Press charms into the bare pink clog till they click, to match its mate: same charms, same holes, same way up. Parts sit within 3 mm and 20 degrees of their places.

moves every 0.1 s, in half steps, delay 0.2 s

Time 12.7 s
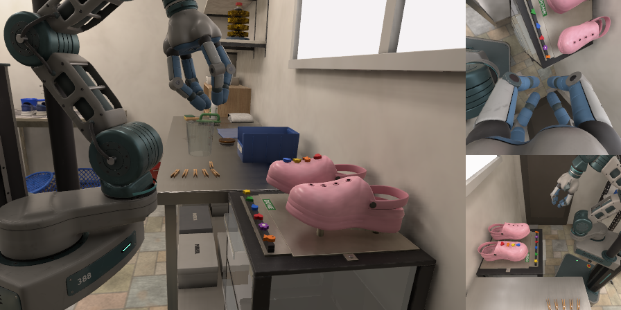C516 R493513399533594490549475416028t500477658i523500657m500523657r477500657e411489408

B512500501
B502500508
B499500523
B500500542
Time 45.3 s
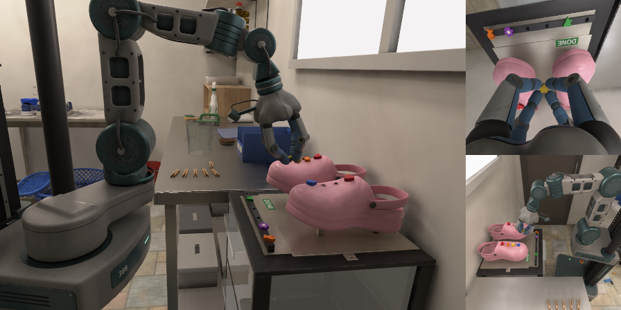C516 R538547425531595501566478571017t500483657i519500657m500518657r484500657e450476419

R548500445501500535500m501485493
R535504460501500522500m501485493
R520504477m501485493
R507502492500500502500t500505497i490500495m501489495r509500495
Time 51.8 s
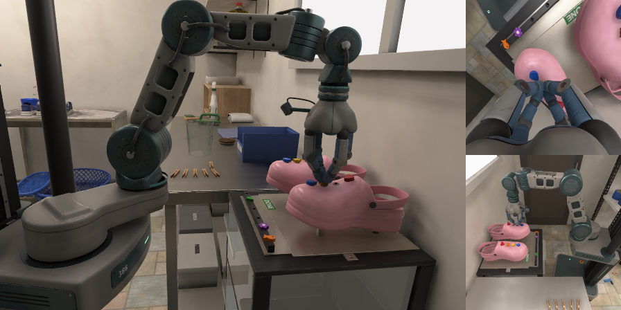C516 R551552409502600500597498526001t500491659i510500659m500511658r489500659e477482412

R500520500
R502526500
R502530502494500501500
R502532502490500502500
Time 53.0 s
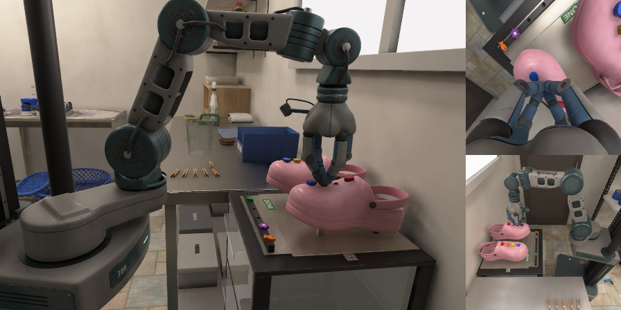C516 R550553409507600502597493525001t500491659i510500659m500512659r489500659e475481412

R504532501
hold
hold
R504510501
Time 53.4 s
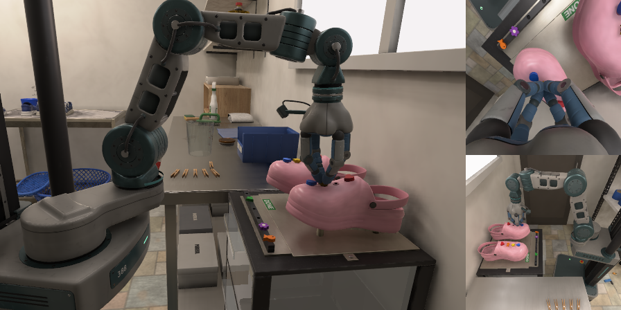C516 R550553409508600501597492525001t500491659i510500659m500512659r489500659e474481413

R500488500500498498500t500514493i480500489
R482472493497492486500t500507495i488500492m500490493r510500493
R456462485494484473500t500493498i504500497m500505498r495500498
R427478474486470464500t500481500i515500498m500515499r485500499
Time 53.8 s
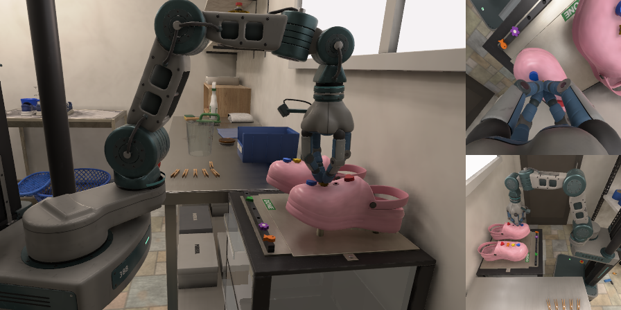C516 R549550409510599501596490527000t500491659i510500659m500510658r489500658e470480414

R411500467480458463500t500484499i515500499m500515500r485500500
R407524464476446481500
R413544465473440499500
R428568468473440508500
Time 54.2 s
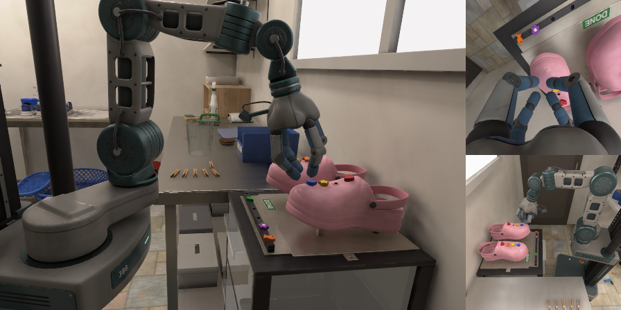C516 R532549402533594496579475555031t500474658i524500657m500524657r475500657e442476419

R441584473475442509500
R459586480482454510500
R479580486488468511500
R492564493493482508500
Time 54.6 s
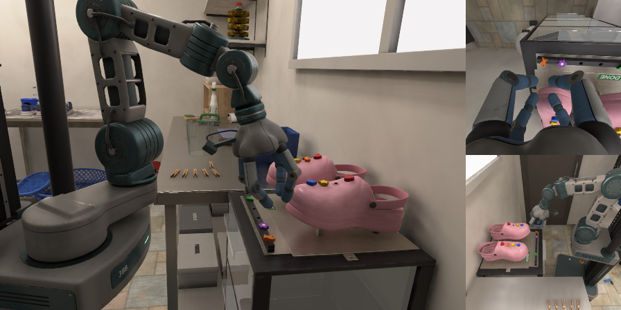C516 R520565397531595493551490585034t500474657i526500657m500526657r474500658e436476421

R499546496
R500524498
hold
hold
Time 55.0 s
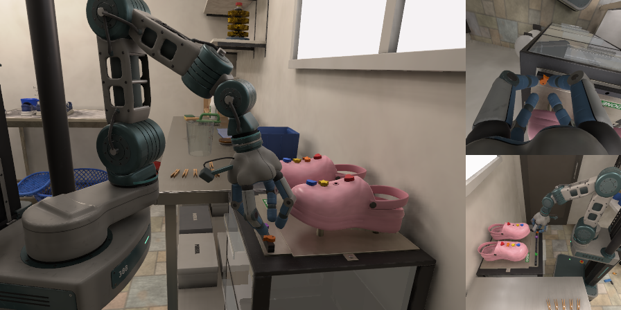C516 R519576396528596493544494589034t500474657i526500657m500526657r474500658e442476419

hold
R502500500
R504504499501500506500
R508508498503500516500
R512512498507500523500
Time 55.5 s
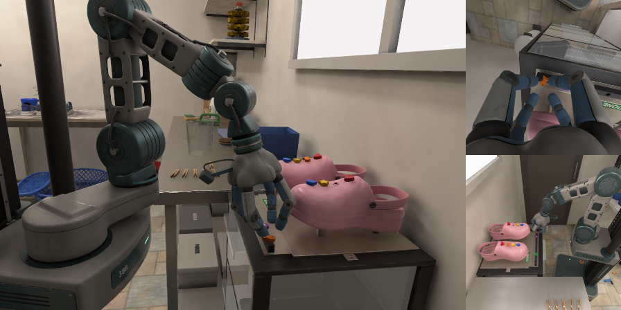C516 R519576396527596493544494589034t500474657i526500657m500526657r474500658e443476419

R510516498508500527500
R507516496508500527500
R505516497507500525500
R506516499504500520500
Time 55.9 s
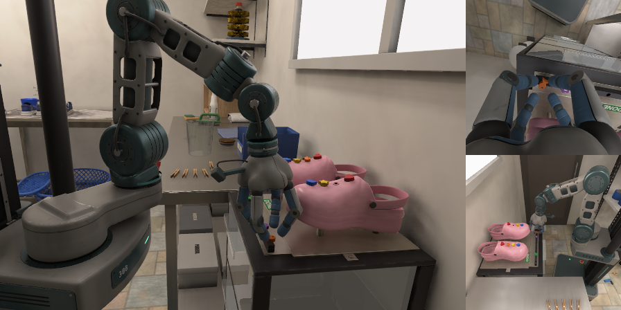C516 R520579396508600498545498589034t500474657i526500657m500526657r474500658e456476414

R502514500502500510500
R500510500t500505500i496500500m500495500r505500500
hold
R500502500t500505500i496500500m500495500r505500500
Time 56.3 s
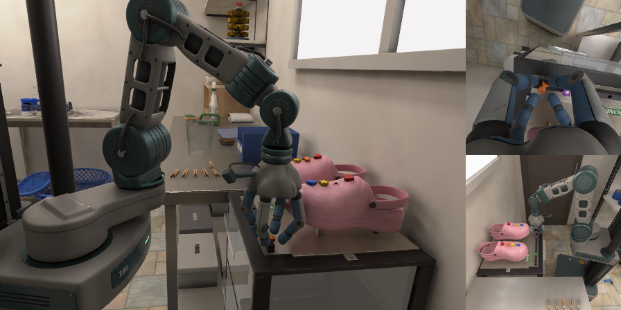C516 R521582395500600500545500589032t500474657i526500657m500526657r474500658e463478411

R500502500t500505500i496500500m500495500r505500500
Rt500505500i496500500m500495500r505500500
Rt500499500i501500500m500495500r501500500
Rt500499499i501500500m500495500
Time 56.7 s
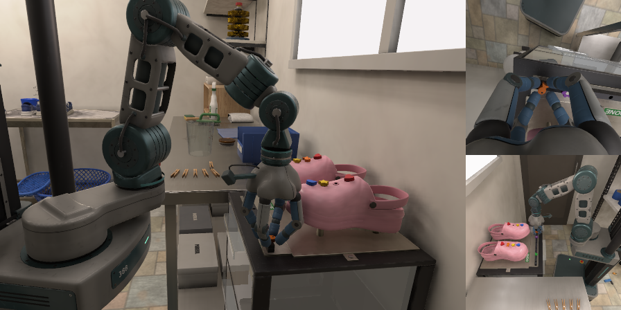C516 R521582395500600500545500589021t500480658i522500658m500519657r479500658e463478411

Rt500504498i494500498m500496498r506500497
Rt500509497i488500495m500491495r512500495
Rt500513495i483500492m500486492r517500492
Rm500485492r517500492
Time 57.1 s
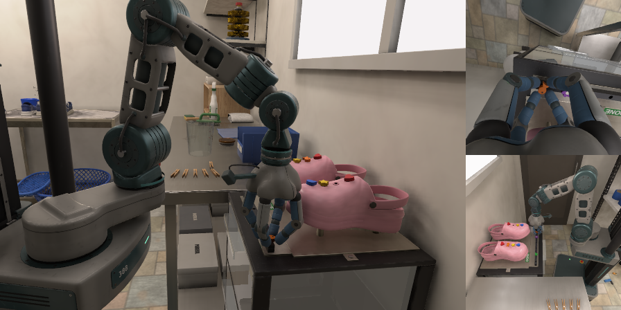C516 R521582395500600500545500589020t500479658i521500658m500518658r480500658e463478411

Ri484500492
R500496502
R500490502
R498482502
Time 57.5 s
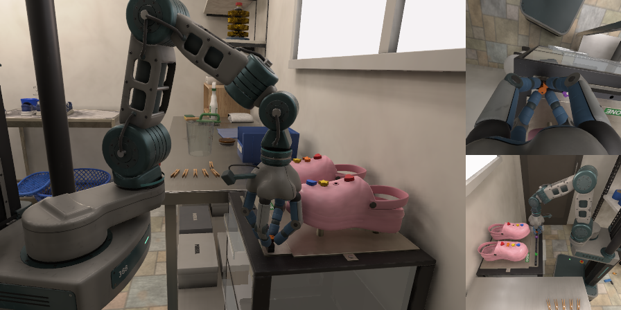C516 R521582395500600500546500589019t500480658i521500657m500518657r481500657e463478411

R496474503500500498500e482500512
R500462502498510490500t500507497i484500492m500489494
R502450502498522482500
R505440503498538470500
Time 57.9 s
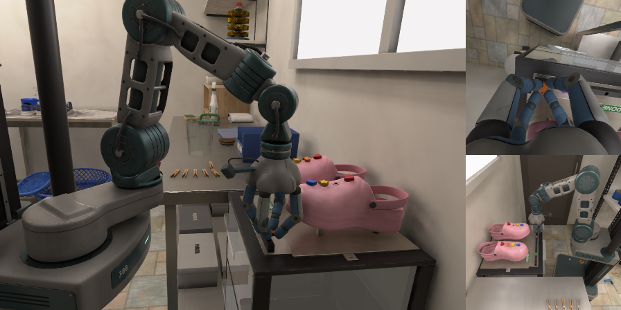C516 R521577396503600499548500588012t500484656i521500657m500514656r481500657e458477414

R509436506498552460500
R519434510504566462500
R530436514516574470500
R542442516525578481500
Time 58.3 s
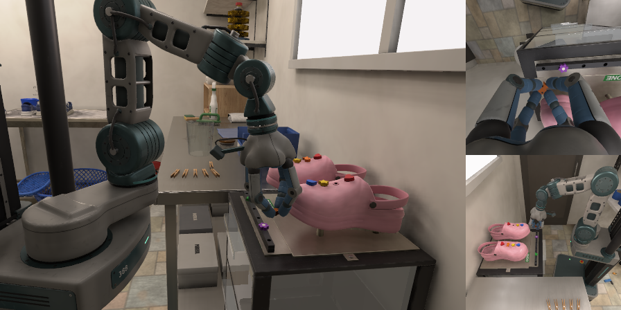C516 R524563397526596493575484565012t500484656i521500657m500514656r481500657e442476419

R547446519528580488500
R552454522531580491500i484501492m500490495r516501492
R556460523531580493500
R565468525533578499500
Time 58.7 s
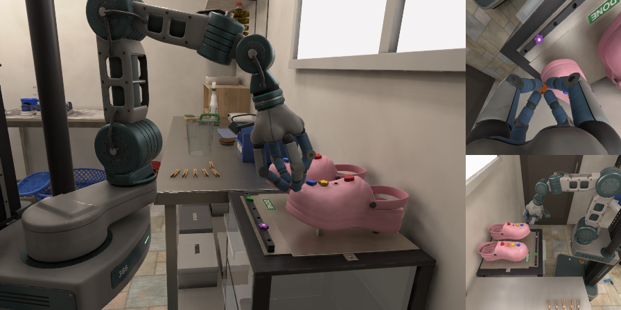C516 R533551401533594494594467509012t500484656i521500657m500515656r481500657e443476419

R571474528534574505500i483501492r517501492
R571484526530562514500i483501492r517501492
R564492523523548522500i483501492r517501492
R553500520514530518500i484501492r517501491
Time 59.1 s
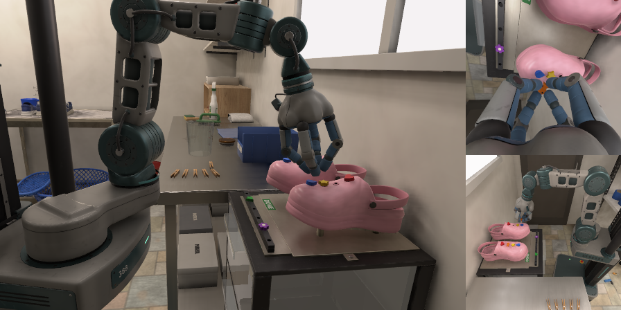C516 R547546407527596499585476453012t500484656i521500657m500515656r481500657e459477416

R538504515508514511500i483501492r517501491
R518502508i483502492m501491495r517502491
R507500503i483502492r517502491
Ri483502492r517502491
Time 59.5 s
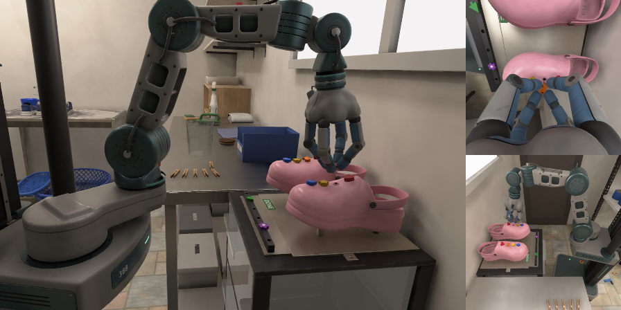C516 R556546410517598502579488440012t500484656i521500657m500515656r481500657e472480413

Ri483502492m501491495r517502491
Ri483502492m501491495r517502491
R500508498500502500500i483502492m501491495r517502491
R502520498500504500500t500506497i483502492r517502491
R506528499500504500500i483502492m501491496r517502491
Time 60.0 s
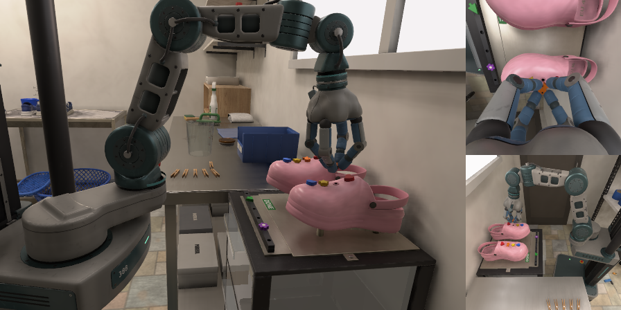C516 R556546410518598503579487440012t500484656i521500657m500515656r482500657e472480413

R506526501i483502492m501491496r517502491
R504520501i483502492m501491496r517502491
R500514500i483502492m501491496r517502491
R500510500i483503491m501491495r517503490
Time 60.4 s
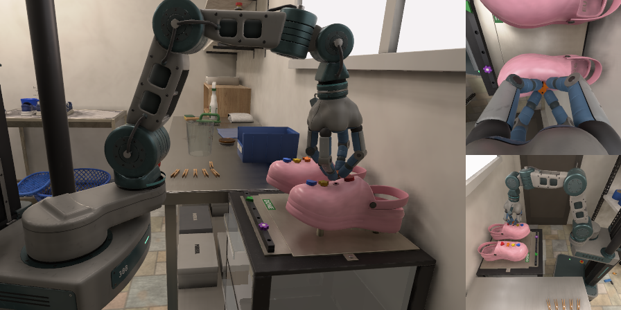C516 R557551410517598502578488438012t500484656i521500657m500515656r482500657e474481413

R502508500i483503491m501491495r517503490
R502506500i483503491m501491495r517503491
R500506500i483503491m501491495r517503491
Ri483503491m501491495r517503491
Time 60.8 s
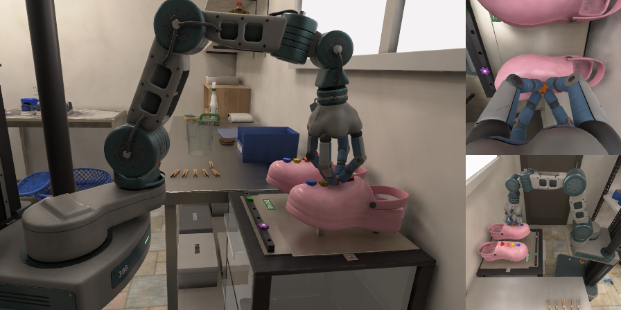C516 R557553410518598502578488438012t500484656i521500657m500515656r481500657e474481413

Ri483503491m501491495r517503491
Ri483503491m501491495r517503491
Ri483503491m501491496r517503491
Ri483503491m501491496r517503491
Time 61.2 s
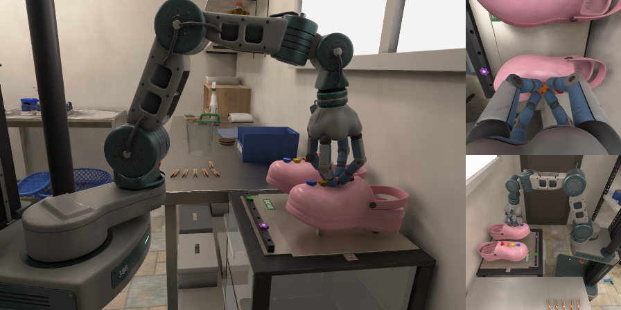C516 R557554410518598502578488438012t500484656i521500657m500515656r481500657e474481413

Rt500504498i487502494m501493497r513502494
R502500500t500501499i495501498m500498499r505501498
Rt500499500i501500500m500501500r499500500
R502500500t500497500i503500500m500503500r497500500
Rt500495500i505500500m500505500r495500500
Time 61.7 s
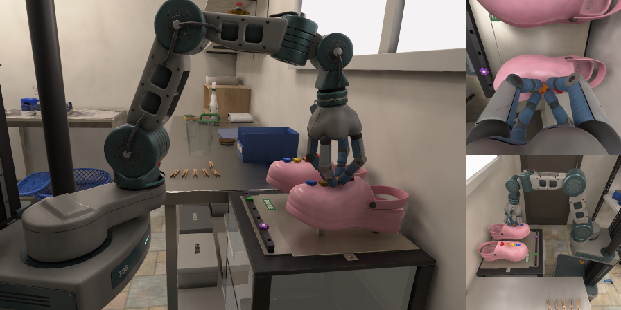C516 R557554410518598502578488438013t500483656i521500657m500515656r481500657e474481413

hold
Rr498500500
Ri502500500
R500498500
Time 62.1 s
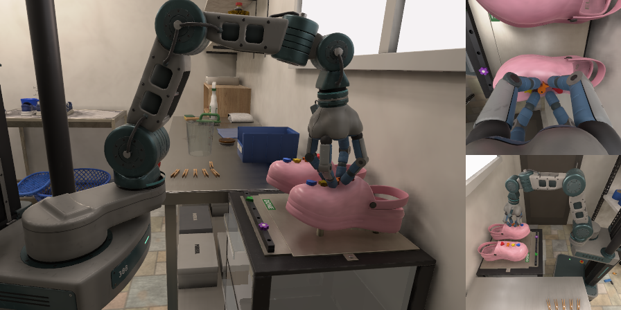C516 R557554410518598502578487438023t500478656i526500657m500520657r476500657e475481413

R498490500
R498484500t500499500i499500500m500502500
R496484499t500498501m500503501r499500500
R496486499t500498501m500504501
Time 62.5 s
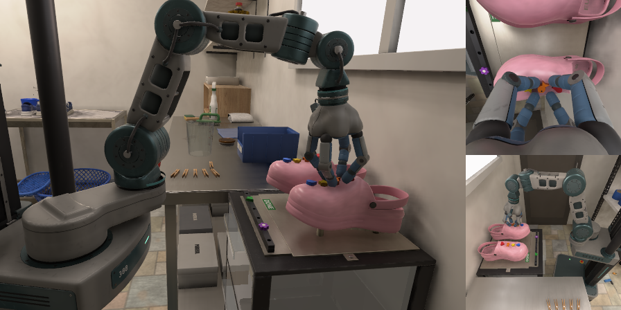C516 R557552410518598502578487438024t500478656i527500657m500521657r476500657e474481413

Rt500498501
R500496500
hold
hold
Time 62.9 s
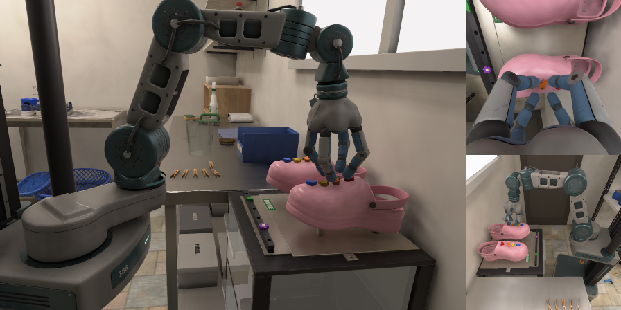C516 R557550410518598502578487438030t500475657i526500657m500524657r475500658e473481413

hold
R500500500498486500500t500505500i496500500m500495500r505500500
R498500500496472499500
R498500500496468499500t500505500m500495500r505500500e497504507
R500500500496474499500t500505500i496500500m500495500r505500500
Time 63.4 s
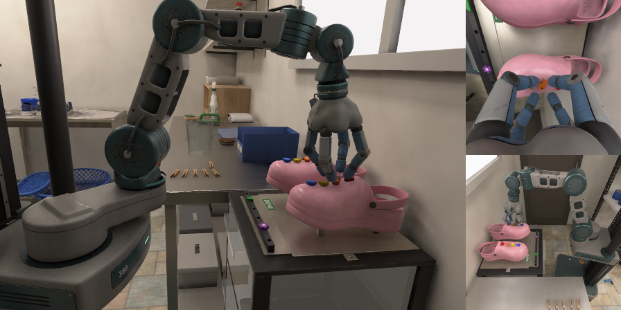C516 R557550410517598502582487444026t500478658i524500657m500523658r477500658e473480413

R500500500496484499500t500505500i496500501m500495500r505500500
Rt500505500i496500501m500495500r505500500
R500504500500500500500t500505500i495500500m500495500r505500500
R500506502t500505500i494500500m500495500r505500500
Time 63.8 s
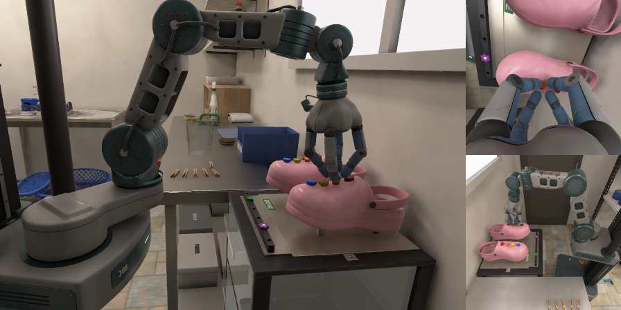C516 R557550410518598502589485458014t500484658i519500658m500517658r483500658e473481414

R502506500t500506500i494500500m500495500r505500500
R502504500t500506500i495500500m500495500r506500500
R500502500500494500500t500506500i494500500m500494500r506500500
R500502500498488500500t500505499i493500499m500494499r507500499
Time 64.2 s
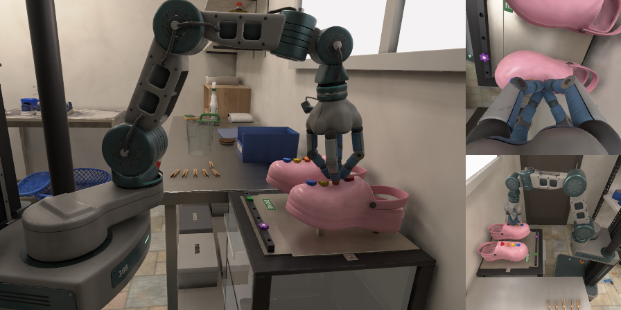C516 R557551410518598502589485458004t500489658i514500658m500512658r487500658e474481414

R500502500496474499500i492500499r503500498
R500502500494460499500t500507496i492500496m500491496r510500495
R500502500492454500500t500509495i489500494m500488494r513500494
R500502500492454500500t500515492i481500488m500480488r522500488
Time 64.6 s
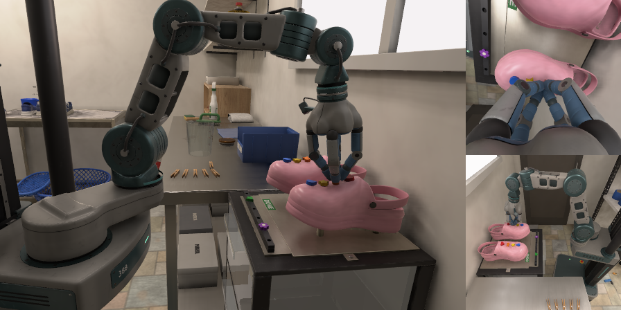C516 R557551410518598503594484471001t500490660i512500660m500511659r488500660e474481413

R500502500491454498500t500515492
R500502500491456498500
R500502500494470499500
R502504500496484501500
